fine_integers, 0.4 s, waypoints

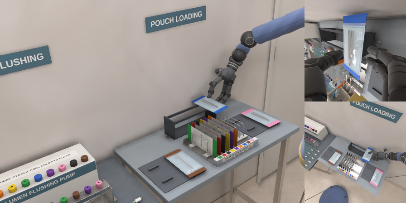R 720 -426 125, 19 64 -74, -23 -71 -67, 61, tips 0 -43 177, 15 41 178, -15 41 178. Base. Camera 21 936 859, 57 -69 -44, -79 -61 -6
72014,-42627,12528,-23852,3646,-1273,6102,0,-4286,17708,1517,4073,17831,-1517,4059,17829,0,0,0

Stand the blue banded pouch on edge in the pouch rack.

71810,-43112,12348,-23233,3562,-1384,4782,0,-3457,17611,1517,3328,17736,-1517,3313,17734,-2,0,2
